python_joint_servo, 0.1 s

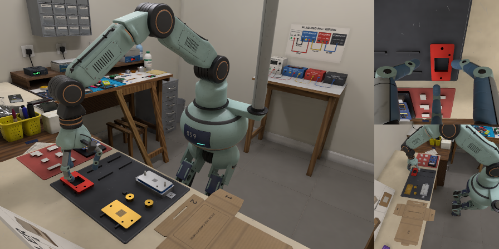R joints 7 46 73 2 53 22, 588 -76 51, -1 0 -100, 87 -50 -1, 71, tips 0 -46 146, 36 21 146, -36 21 146. Torso joints 255. Base. Camera 929 559 514, -75 -52 -41, -59 80 6
arm.servo_j([0.124, 0.799, 1.271, 0.026, 0.925, 0.384])
arm.gripper.move(0.071)
arm.move_thumb(0.000, -0.046, 0.146)
arm.move_index(0.036, 0.021, 0.146)
arm.move_middle(-0.036, 0.021, 0.146)
torso.move(0.255)
base.move(0.000, 0.000, 0.000)

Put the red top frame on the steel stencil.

arm.servo_j([0.143, 0.845, 1.214, 0.027, 0.930, 0.365])
arm.gripper.move(0.081)
arm.move_thumb(0.000, -0.049, 0.147)
arm.move_index(0.042, 0.024, 0.147)
arm.move_middle(-0.042, 0.025, 0.147)
